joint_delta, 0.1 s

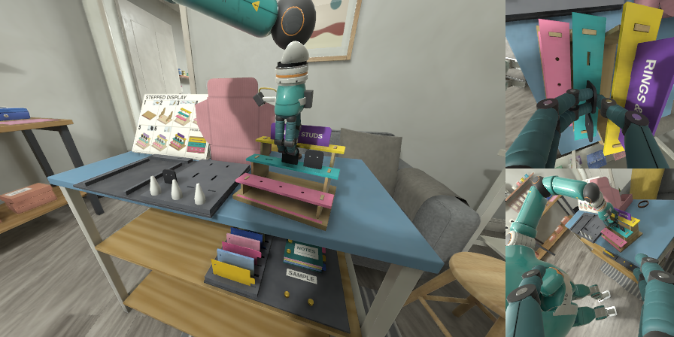R joints 70 62 -13 111 125 -82 97, 381 -94 412, -8 83 -55, 88 -20 -44, 126, tips 0 -75 146, 12 74 147, -12 74 147. L joints 105 75 -100 107 -93 65 71, 512 287 132, 22 7 -97, 94 26 24, 0, tips 0 14 147, 12 -3 143, -12 -3 143. Torso joints 467. Base. Head 46 23. Camera 172 66 252, 64 66 -40, 72 -70 0

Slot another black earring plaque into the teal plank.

R501500500500500500500500 L499500500500500500500503t500502500i500497500m500497500 B500500500
